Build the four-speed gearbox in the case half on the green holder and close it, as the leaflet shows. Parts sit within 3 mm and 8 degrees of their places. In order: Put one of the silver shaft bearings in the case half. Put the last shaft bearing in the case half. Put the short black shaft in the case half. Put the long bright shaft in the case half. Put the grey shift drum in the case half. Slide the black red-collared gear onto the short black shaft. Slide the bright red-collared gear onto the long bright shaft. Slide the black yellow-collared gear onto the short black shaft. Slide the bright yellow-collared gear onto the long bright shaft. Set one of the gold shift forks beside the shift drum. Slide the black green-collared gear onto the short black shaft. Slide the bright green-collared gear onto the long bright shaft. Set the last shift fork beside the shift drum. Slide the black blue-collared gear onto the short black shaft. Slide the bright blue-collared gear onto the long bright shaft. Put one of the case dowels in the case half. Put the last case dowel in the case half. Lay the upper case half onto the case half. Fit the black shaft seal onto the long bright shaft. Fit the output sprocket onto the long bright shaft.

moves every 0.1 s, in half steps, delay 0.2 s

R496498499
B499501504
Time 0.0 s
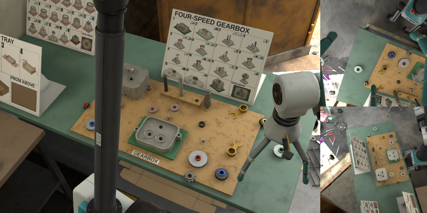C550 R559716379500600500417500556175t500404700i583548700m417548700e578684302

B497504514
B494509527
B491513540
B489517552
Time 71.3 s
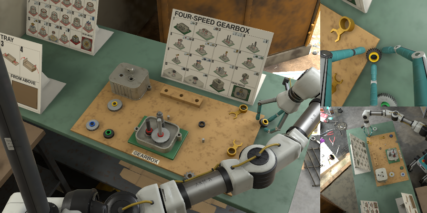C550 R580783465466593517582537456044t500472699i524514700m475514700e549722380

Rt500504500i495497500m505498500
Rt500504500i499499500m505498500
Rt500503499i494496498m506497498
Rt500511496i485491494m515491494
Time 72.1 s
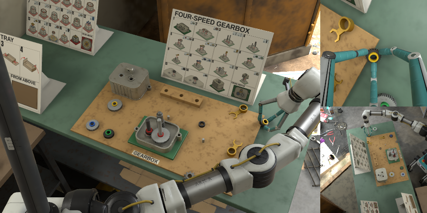C550 R580783465466593517581537456027t500480698i517510699m482511699e549722380

R474452494
R445438491500502497500
R415434487495506496500i482489493m518489493
R391438485492510494500t500515496i479488492m520487492
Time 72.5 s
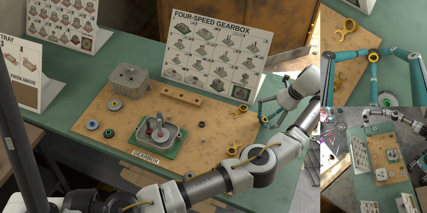C550 R578779465466593517581537456027t500480698i517510699m482511699e549721380

R376446484491514492500t500517495i477487491m523486491
R368450484489516491500t500518494i476486490m524485490
R368452484489516491500
R367452486489516491500
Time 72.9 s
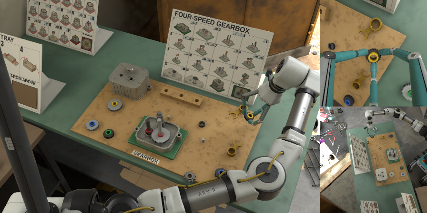C550 R561770462471595515580532449027t500480699i516510699m482510699e552720369

R368454484489518491500e502488501
R368454484489518491500e498482509
R366454483489518491500e495476519
R366454483489516491500e493474531
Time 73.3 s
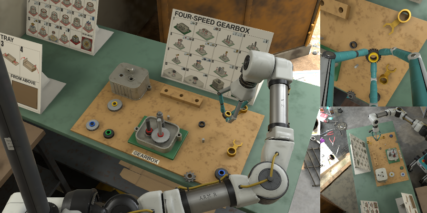C550 R540763460479597512576524440027t500480698i516510699m482510699e553719366

R368454484489516491500e488470537
R368454484490518490500e483464546
R368454484490518490500
R368454484492518491500
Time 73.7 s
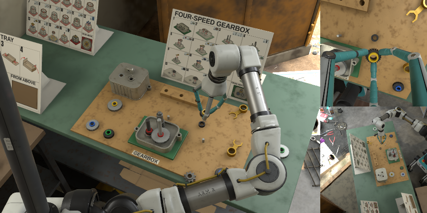C550 R521756458485598508572517433027t500480698i516510699m482510699e552715370

R367454486492518491500
R366454483492518491500e462444568
R365458485492518488500
R363464483492518488500
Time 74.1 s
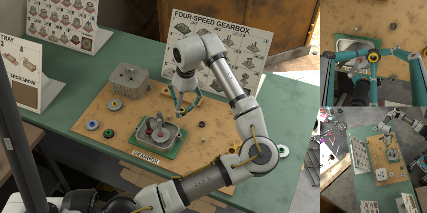C550 R500749455492600505565509425027t500480698i516510699m482510699e548708379

R373486484493514489500
R392514486495510493500
R421538489
R454548493e492504516
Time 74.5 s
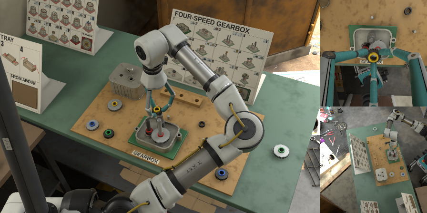C550 R476744452500600500557500418027t500480698i516510699m482510699e539697392

R478542495e502512504
hold
hold
hold
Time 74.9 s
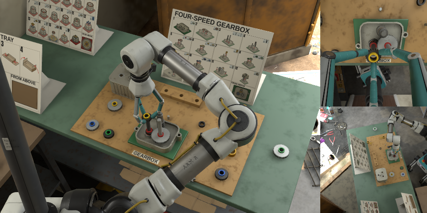C550 R469752451501600500556499417027t500480698i516510699m482510699e536696397

hold
R501504498
R503510500
R503514500
R500518500
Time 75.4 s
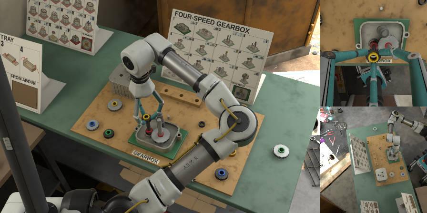C550 R469752451500600500556500417027t500480698i516510699m482510699e537697397

R498532499
R498546499
R498556499
R498558499t500517495m525485489
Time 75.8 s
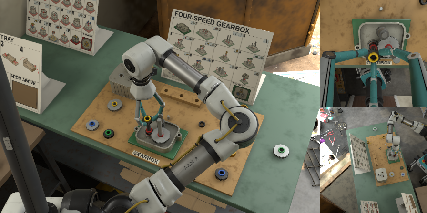C550 R469756451500600500556500417027t500480698i516510699m482510699e537699397

R497548497
R498536496
R497520497
hold
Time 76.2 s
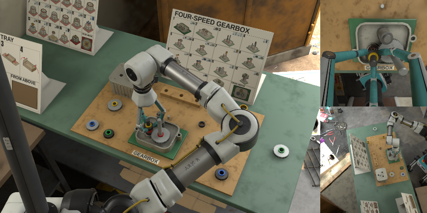C550 R469766451500600499556499417027t500480698i516510699m482510699e538703397

R498500499
hold
hold
hold
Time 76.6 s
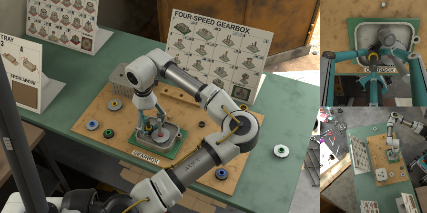C550 R469769451500600500556499417027t500480698i516510699m482510699e539704397

Rt500509498i488493496m512492496
R498496499t500499500i500500501m500500501
R498494499i501500500m499501500
R498492499t500499500i501501500m499501500
R498482499t500499500i501501499m499501499e500490497
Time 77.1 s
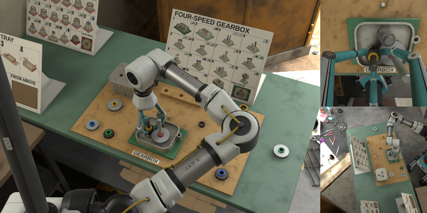C550 R469769451500600500556500417029t500479699i517510699m482511700e539704397

R497466497t500498500i502501500m498501500
R494438501t500491500i509505500m492504500
R491416505t500485500i513507500m488507500
R474412522501502498500t500483501i515508500m486508500
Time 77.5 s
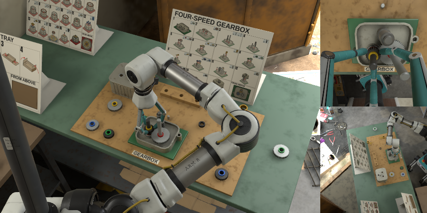C550 R469766451500600500556500417033t500477699i519511699m480512699e538703396

R456426541t500490501
R437462564500506500500t500496500
R424494580500508500500i502501500e429476576
R419524586500508500500e427486580
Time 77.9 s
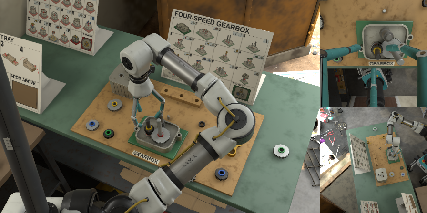C550 R467755454500600500555500417065t500460700i533519699m467519700e534697400

R419538586501508498500
R420548584503508500500
R420554584503508500500
R420554584502510501500
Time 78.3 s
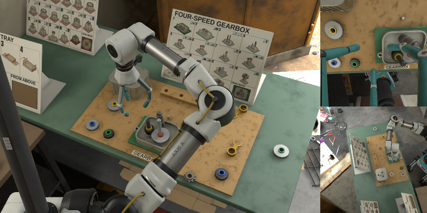C550 R454755468501600499552499414070t500458699i536521699m464521700e522693413

R420554584502510501500
R425552581
R432552573503504500500
R450550552
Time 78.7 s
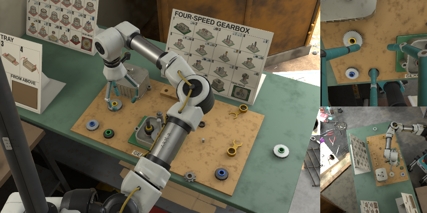C550 R441764483501600499547499412070t500458699i536521699m464521700e508696425

R467544530503502500500
R484528513
hold
hold
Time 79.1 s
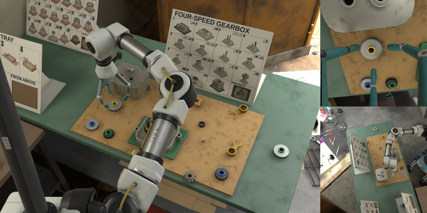C550 R431773493501600499545499411070t500458699i536521699m464521700e497700433

hold
hold
R498512499
R497528497
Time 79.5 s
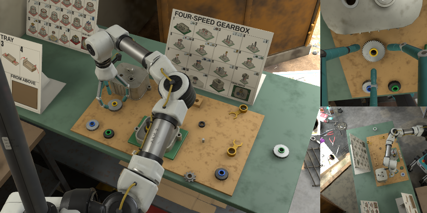C550 R431775494501600500545499411070t500458699i536521699m464521700e497701433

R498540496e502518504
R498542496e502518504
R500528497
R498514499
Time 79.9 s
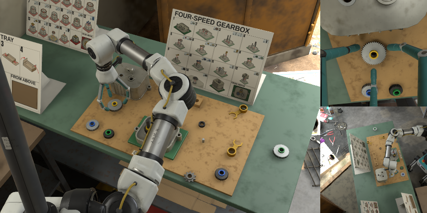C550 R431780494501600500545499411070t500458699i536521699m464521700e497703434

R498504499
hold
hold
Rt500505500i496498500m504497500
R497496497
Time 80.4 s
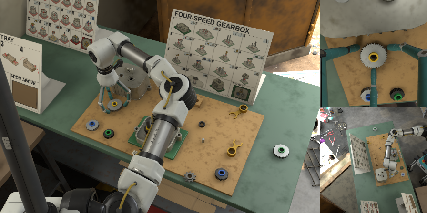C550 R431783494501600500545500411070t500458699i536521699m464521700e497704434

Rt500505500i496498500m504497500
Rt500505500i496497500m505498500
Ri496497500m505498500
Rt500499500i496497500m505498500
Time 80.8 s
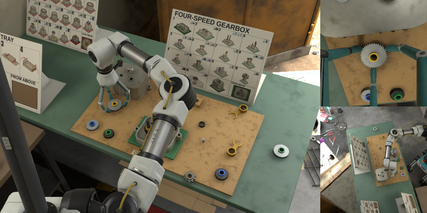C550 R431783494501600500545500411061t500464699i532519700m468518700e497704434

Rt500501500i498499500m502499500
Rt500509498i489494497m510494497
Rt500517496i480489494m520488494
Rt500521495i474485492m526485492
R500488497
R502470494
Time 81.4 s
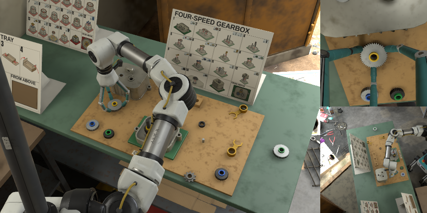C550 R431783494501600500545500411055t500466699i530517699m471517699e497704434

R517450480
R537434458
R559424437
R574420423
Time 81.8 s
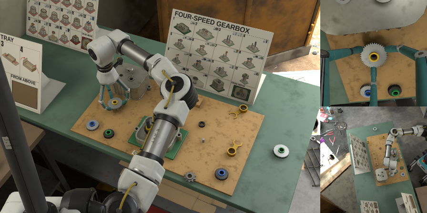C550 R432778492501600500545500411054t500467699i529517699m472516699e498702433

R581422417
R584424414
R585424412e581478424
R584422411
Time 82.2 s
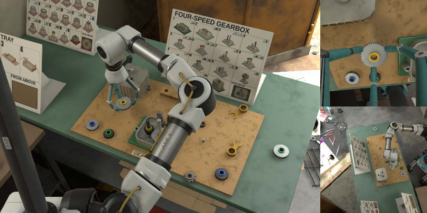C550 R445766480500600501545500411054t500467699i529517699m472516699e511697424

R584422411
R582424412i475484492m525487492
R582424412
R582424412
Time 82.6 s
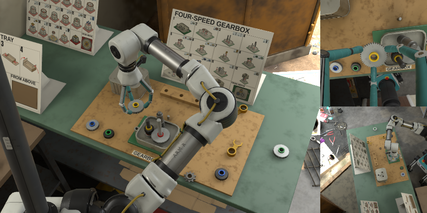C550 R459754466500600501545501411054t500467699i529517699m472517699e525694410

R579436417
R572456425e550518427
R556484442e542522439
R535512461e530526460
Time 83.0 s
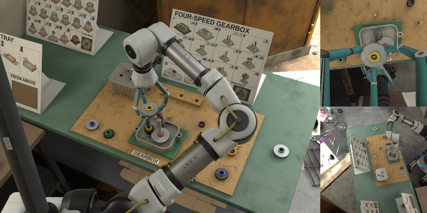C550 R472743454500600501545501411054t500467699i530517699m472517699e536694396

R515524479e518520478
hold
R498506496
hold
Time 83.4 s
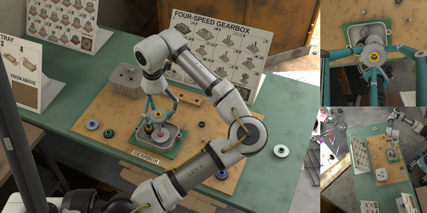C550 R480744446500600500545500411054t500467699i530517699m472517699e541698388

hold
Rt500519496i474486493
R498498499
R498504499
R498510499
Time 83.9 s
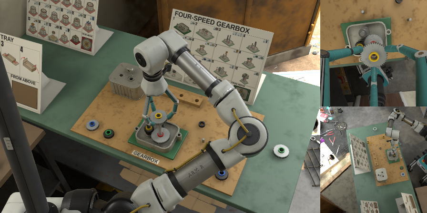C550 R480745446501600500545500411054t500467699i530517699m472517699e541698388

R498516499
R497520497
R497532497
R497544497
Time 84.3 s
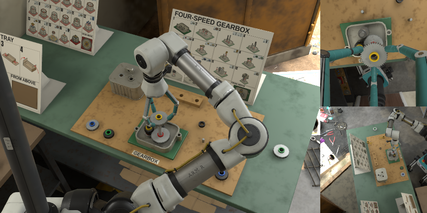C550 R480747446501600500545500411054t500467699i530518699m472517699e542699388

R498556499
R498564499
R498568499
R497566497e509524492
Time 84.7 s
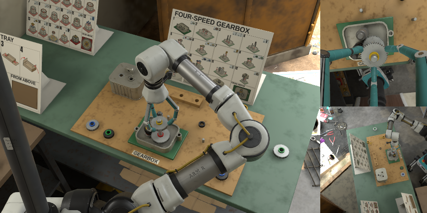C550 R480756446501600500545499411054t500467699i530518699m472517699e543702388

R497554497
R497538497
R498520499
R498508499
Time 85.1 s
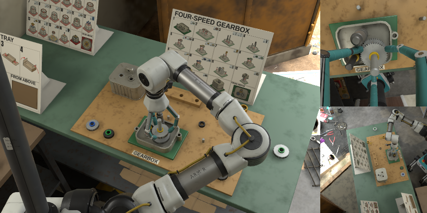C550 R480766446501600500545499411054t500467699i530518699m472517699e544706387

Rt500518496i474484492
hold
hold
Rt500509498i487492497m513493497
Rt500501500i500501500m500500501
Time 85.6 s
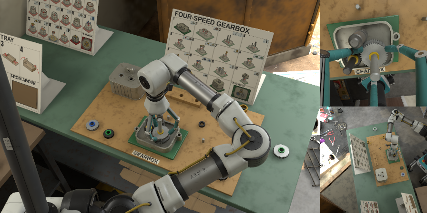C550 R480769446501600500545500411054t500467699i530518699m472517699e544707387

R497494497t500499500i501501500m499500500
R497492497t500499500i501501500m499501500
R497480497t500498500i501501500m499501499
R500464497t500498500i502501500m498501500
R500436497t500496500i503502500m497502500
R503412497t500497500i502501500m496501500
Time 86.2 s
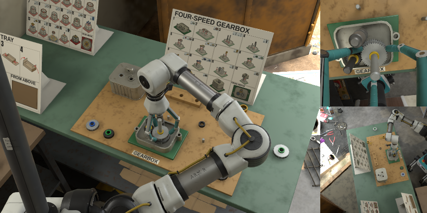C550 R480768446501600500545500411058t500465699i532519700m470518700e544706387

R522402492500502500500
R546408486500506500500t500499500e510488469
R577438478500518500500e523508447
R601470472500528500500e530526432
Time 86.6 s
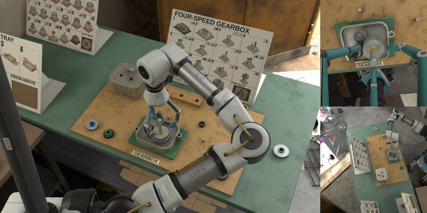C550 R480758446501600500545500411065t500461699i534520700m467520699e544703387

R615502470500536500500
R619524469498540499500
R619536469498542499500
R616542469498542499500
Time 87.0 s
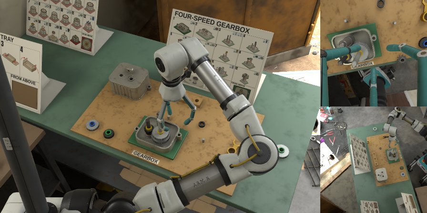C550 R496749442500600500533500405066t500461699i534520700m466520699e548706376

R616544469501542498500
R616544469500540497500
R616544469500540497500
R614546469500538497500
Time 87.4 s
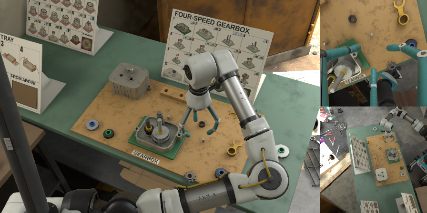C550 R516756438499600500509500400066t500461699i534520700m466520699e553716364

R607550471501532498500
R594554474501524498500
R565552481
R536548488
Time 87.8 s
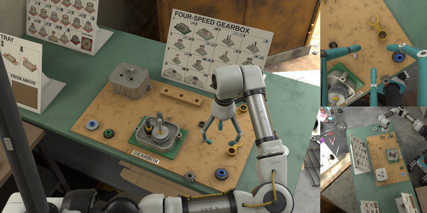C550 R535764433500600500487500401066t500461699i534520700m466520699e555725353

R515530494
hold
R498502499
hold
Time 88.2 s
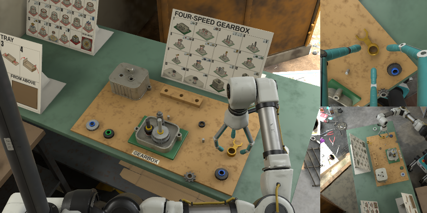C550 R544772431500600500482500402066t500461699i534520700m466520699e555729347

hold
R497512500500498500500t500504501i496497500m504497500
R497528500
R497542500500496500500t500500501i500499500m501500500
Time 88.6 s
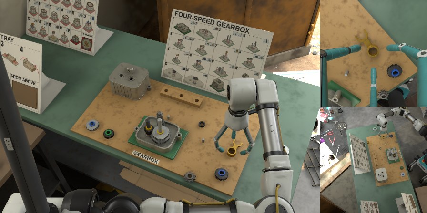C550 R544773431500600500482500402066t500461699i534520700m466520699e555729347

R497544500500498500500t500505499i493496499m507496499
R497530497t500502500i499499500m501500500
hold
hold
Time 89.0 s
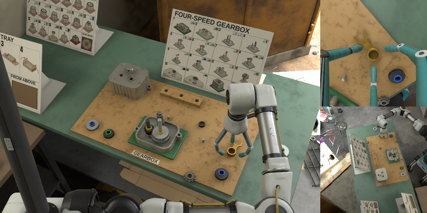C550 R544780432500600500483500401054t500466699i529517699m472516699e555730346

R498498499t500499500
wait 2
Rt500506500i496498500m504497500
hold
R498496499t500506500i496498500
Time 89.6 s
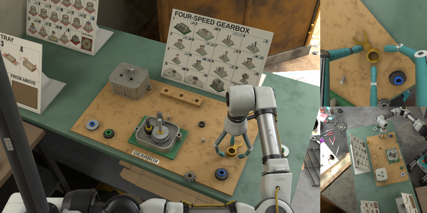C550 R544781432500600500483500401056t500465700i530517700m470517699e554730345

Rt500506500i496497500m504498500
Rt500506500i496497500m504498500
Rt500506500i496498500m504498500
Rt500506500i496498500m504498500
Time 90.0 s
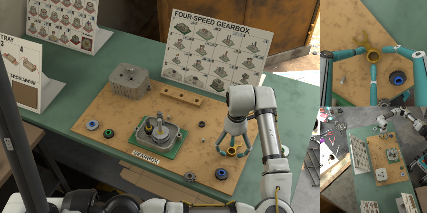C550 R544781432500600500483500401044t500473700i525514699m475514699e554730345

Rt500506500i496498500m504498500
Rt500506500i496498500m504498500
Rt500501500i496498500m504498500
Rt500505498i494496498m506496498
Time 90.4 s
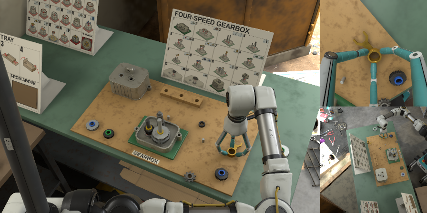C550 R544781432500600500483500401030t500481700i520511700m480512700e554730345

Rt500513495i485491494m514491494
Rt500520492i477486490m523487490
Rt500520493i476486490m524486491
R496488499
R496470499t500517494i475485490m524487491
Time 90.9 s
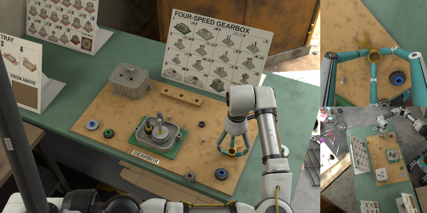C550 R544781432500600500483500401026t500483699i518511699m482511699e554730345

R487448503
R475426508
R462422515500486500500
R455428517498464499500
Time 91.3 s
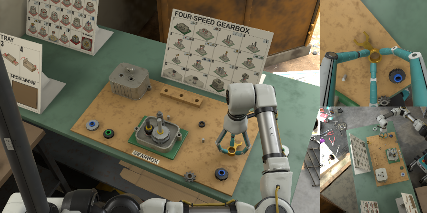C550 R544778432500600500483500401026t500484698i518511699m482510699e555729346

R452442517498442499500
R452454517500426500500
R452462517500418500500m525489491
R455468517500416500500e497476532
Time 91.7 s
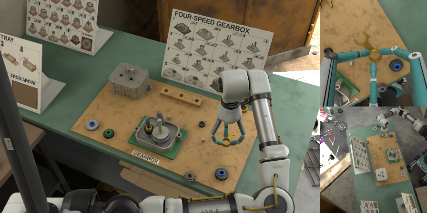C550 R538766435501600500499500400026t500484698i518511699m482510699e555725353

R453470516500414500500e497474532
R453470516500414500500
R453472516500414500500
R453472519499414502500
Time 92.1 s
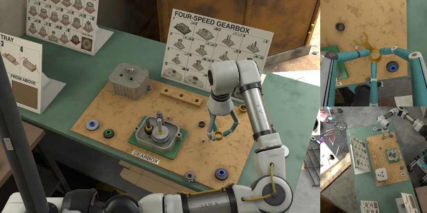C550 R530761438501600500545500411026t500484698i519511699m482511699e554721358

R453472519499414502500
R453472519500414500500i475487490
R452472517502414501500
R453474516502414501500
